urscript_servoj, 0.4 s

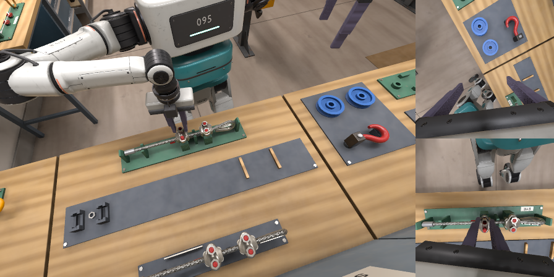R joints 113 52 -104 134 -78 83 -82, 315 -184 96, 0 0 -100, 31 95 0, 28. L joints 144 67 -105 110 -56 115 -70, 326 327 300, 0 0 -100, 88 -47 0, 128. Torso joints 343. Base. Camera 683 -216 646, -46 16 -87, 42 91 -5
servoj([1.9636, 0.9110, -1.8207, 2.3427, -1.3540, 1.4506, -1.4324]) # right
rq_move(199) # right
servoj([2.5171, 1.1609, -1.8347, 1.9273, -0.9831, 1.9999, -1.2146]) # left
rq_move(0) # left
set_torso([0.343])
set_base([0.000, 0.000, 0.0000])

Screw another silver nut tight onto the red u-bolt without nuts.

servoj([1.9270, 0.9119, -1.7769, 2.3446, -1.3651, 1.4790, -2.1146]) # right
rq_move(231) # right
servoj([2.5189, 1.1583, -1.8333, 1.9226, -0.9809, 2.0031, -1.2153]) # left
set_torso([0.342])
set_base([0.000, 0.000, 0.0003])
